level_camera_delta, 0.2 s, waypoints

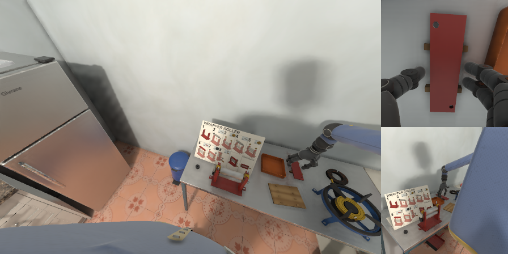R 759 842 460, -2 100 0, -95 -2 31, 67, tips 0 -46 177, 15 44 178, -15 44 178. Camera 878, 0 70 72, 100 1 0

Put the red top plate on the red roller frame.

R499509500500500500494t500502500i500498500m500498500
